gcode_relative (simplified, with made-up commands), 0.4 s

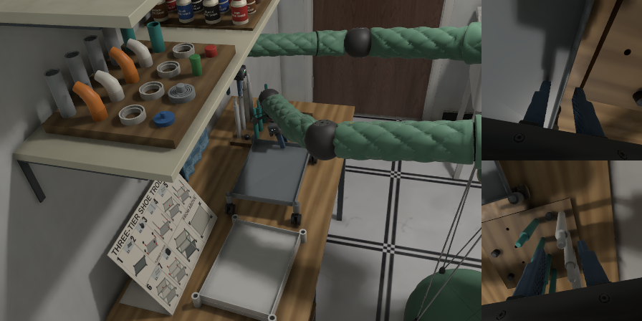R 1070 -277 258, 0 0 -100, 100 -3 0, 40. L 846 -194 89, -23 0 -97, 1 -100 0, 30. Base. Camera 446 1259 1298, 29 -70 -65, -95 -30 -10

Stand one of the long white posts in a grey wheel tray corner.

T1 G91 G1 X0.8 Y-0.7 Z-49.8
T2 G91 G1 X0.7 Y19.6 Z34.0 A0.0 B-0.2 C-3.1 S29.6
